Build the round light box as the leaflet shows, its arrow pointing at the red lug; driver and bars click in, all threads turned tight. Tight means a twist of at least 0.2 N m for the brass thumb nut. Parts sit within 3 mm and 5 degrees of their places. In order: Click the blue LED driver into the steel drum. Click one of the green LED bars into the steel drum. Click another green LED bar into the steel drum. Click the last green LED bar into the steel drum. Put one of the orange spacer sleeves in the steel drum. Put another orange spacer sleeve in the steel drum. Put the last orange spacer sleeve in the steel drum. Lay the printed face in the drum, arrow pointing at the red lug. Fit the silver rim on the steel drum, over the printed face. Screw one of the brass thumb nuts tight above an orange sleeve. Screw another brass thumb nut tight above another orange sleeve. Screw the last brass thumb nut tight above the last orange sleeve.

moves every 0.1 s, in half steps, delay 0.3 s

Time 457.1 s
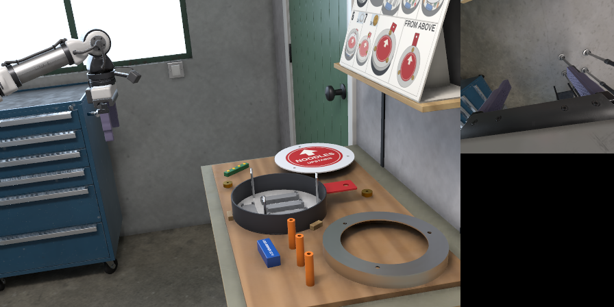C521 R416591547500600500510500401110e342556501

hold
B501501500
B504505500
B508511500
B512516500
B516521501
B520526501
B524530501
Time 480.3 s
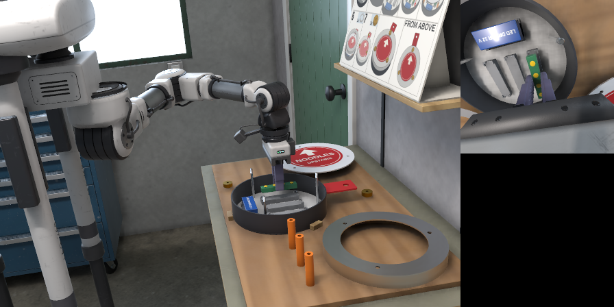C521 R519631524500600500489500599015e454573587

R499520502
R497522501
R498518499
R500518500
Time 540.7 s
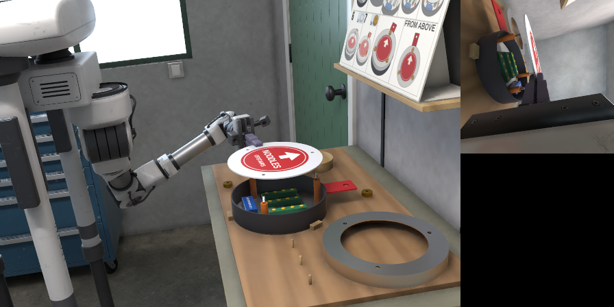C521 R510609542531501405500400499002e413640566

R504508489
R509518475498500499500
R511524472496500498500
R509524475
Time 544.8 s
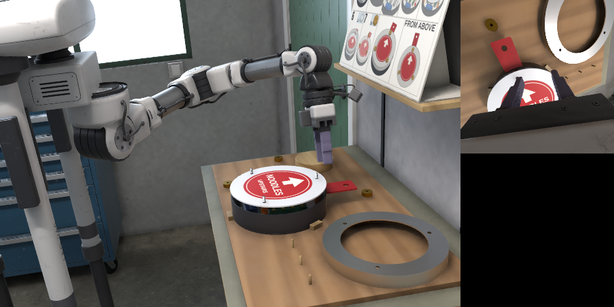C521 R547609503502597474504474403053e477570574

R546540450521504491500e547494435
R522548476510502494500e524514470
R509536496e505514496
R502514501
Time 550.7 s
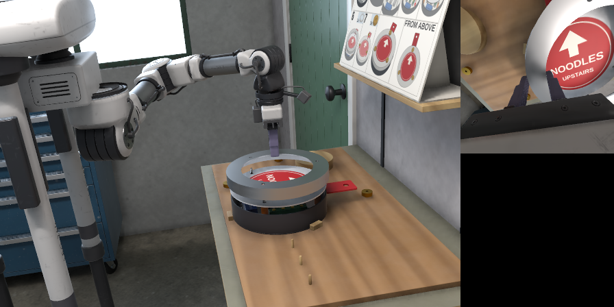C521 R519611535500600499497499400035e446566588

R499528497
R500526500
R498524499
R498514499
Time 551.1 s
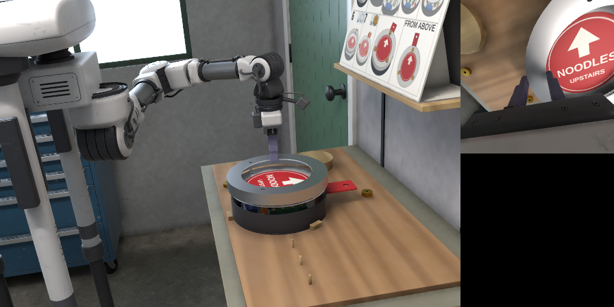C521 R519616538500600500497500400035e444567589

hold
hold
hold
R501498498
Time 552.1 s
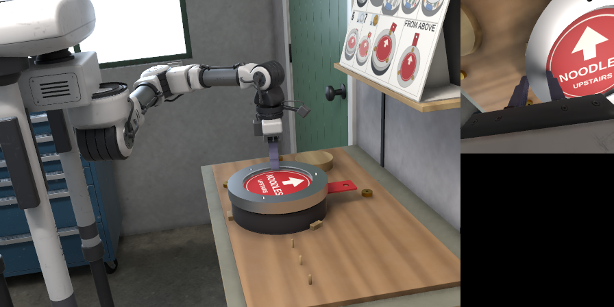C521 R518621537500600500497500400035e444570589

hold
hold
R497498501500500500496
R490486506
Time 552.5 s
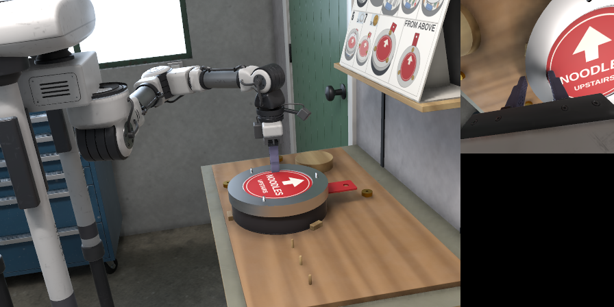C521 R519622537500600500497500400045e444571589

R474474513
R443482528
R414496544e397506512
R399506550499498502500e377508507
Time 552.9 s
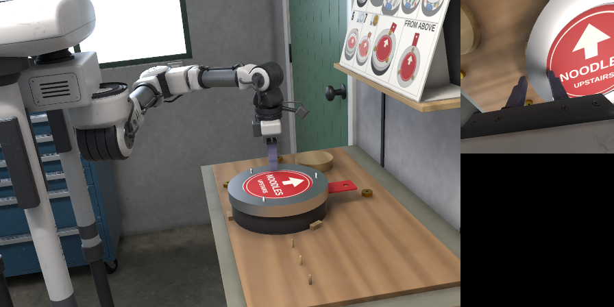C521 R517620538500600500497500400041e443571589

R399510550
R412528543
R431546533500500500500
R459554521
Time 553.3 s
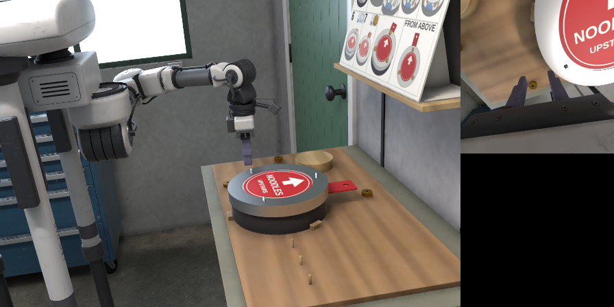C521 R499619547500600500498500400041e424571591

R482548508
R495530502
hold
hold
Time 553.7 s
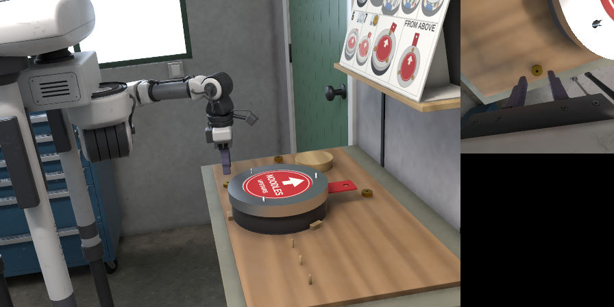C521 R487629553500600499498499400041e404578589

hold
hold
R503518499
R504536500e504510500
R504544502
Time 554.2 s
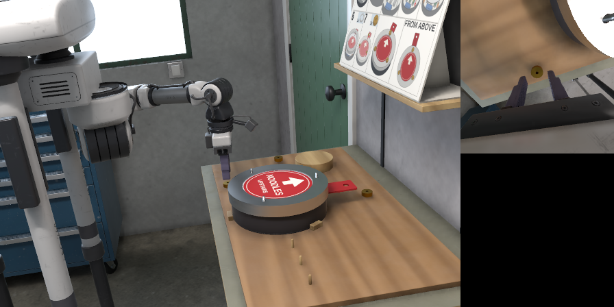C521 R486631553500600499498499400041e403581589

R500538500
R500522500
hold
R500500500
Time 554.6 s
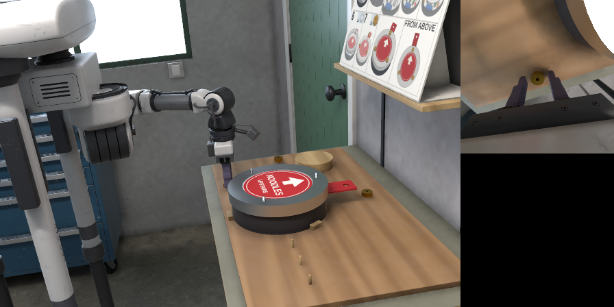C521 R487638553500600499498499400041e403583589

R500500500500500500460
hold
hold
hold
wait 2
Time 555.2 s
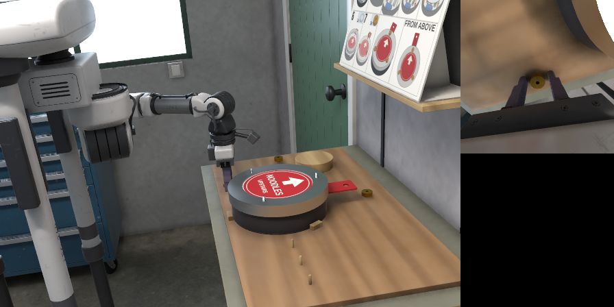C521 R487640553500600499498499400041e403584589

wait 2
R501474498500496500500
R503448495500488500500
R510436485500458500500e521462507
R521438475500426500500
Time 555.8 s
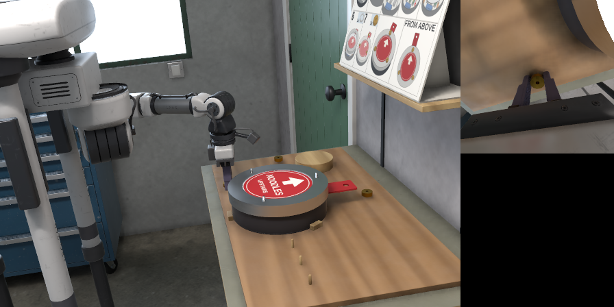C521 R487640553500600500498500400025e403584589

R527448467500406500500e548456508
R529460464498398499500e547456506
R529466464498394499500e546454503
R528466463498394499500e549450498
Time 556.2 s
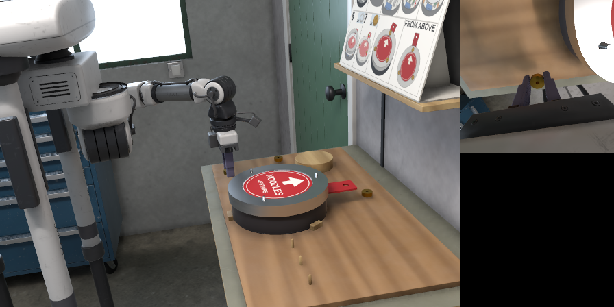C521 R489628550500600500528500404025e408577590

R527466464500394500500e545450497
R528466465498394499500e546446491
R528468465498398499500e543444489
R525470468498406499500e537448486
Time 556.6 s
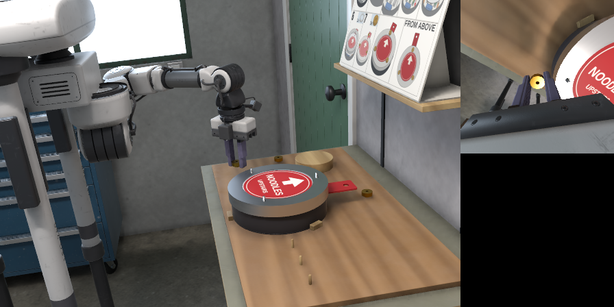C521 R495620542500600500586500449025e418567591

R521476475498426499500e527458488
R513484484500448500500
R507492492500474500500
hold
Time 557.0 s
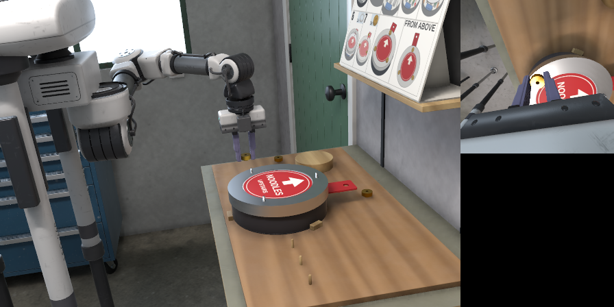C521 R501613535500600500598500521025e427555588

hold
R500500500500500500500
hold
R500502500
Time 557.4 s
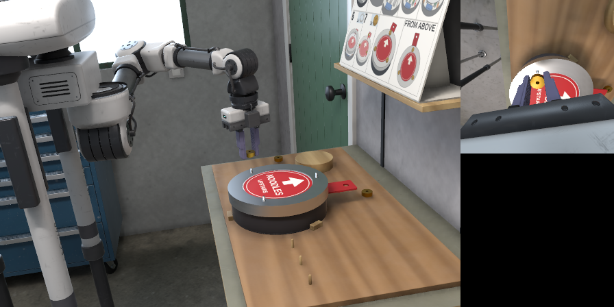C521 R503611533500600500590500543025e430551587

R499514497
R499526493502500501500
R500532491504500502500
R502532492
R500524496
R499516502
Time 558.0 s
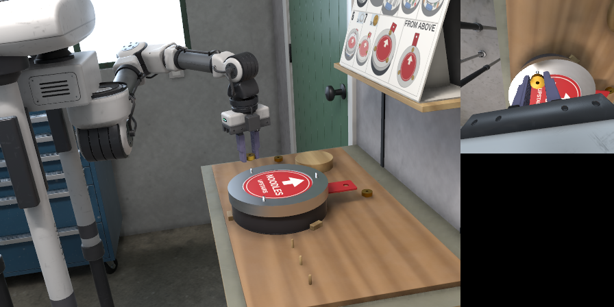C521 R503614532500600501590500544025e431552587

R499510502
R499512502
R499514502
hold
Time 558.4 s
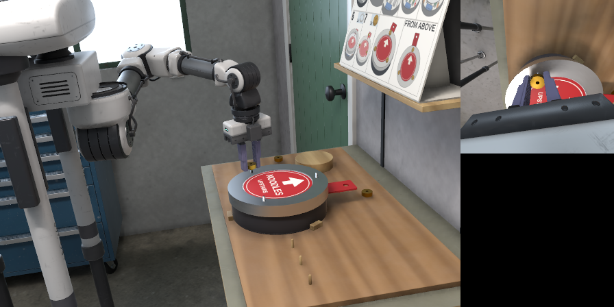C521 R503618531500600502590500544025e433554588

hold
R499504502
R499498502
R500494504
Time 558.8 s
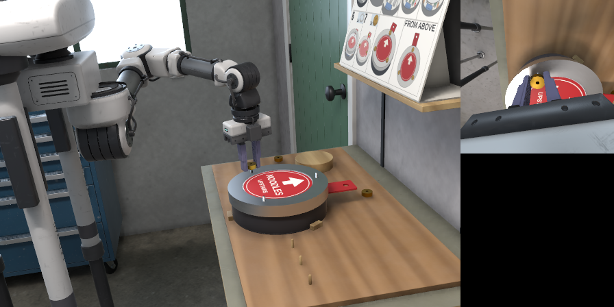C521 R503618531500600502590499544025e433554588

R502494505
R500502504
R500510504
R499510502
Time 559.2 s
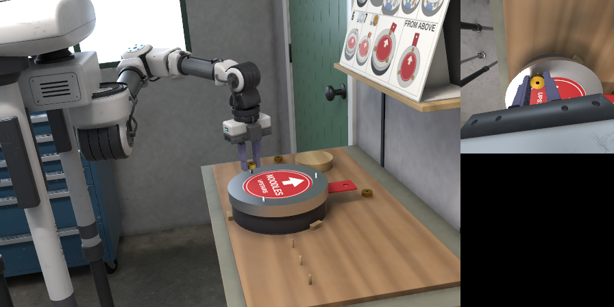C521 R503618532499600502590500544025e433554588

R500506500
R500504500
hold
hold
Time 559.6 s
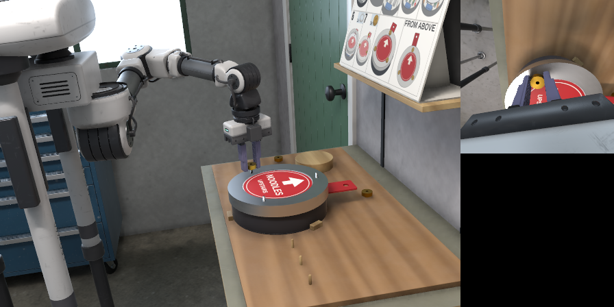C521 R503619532499600502590500544025e433555588

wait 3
R501500498
hold
hold
R500504500
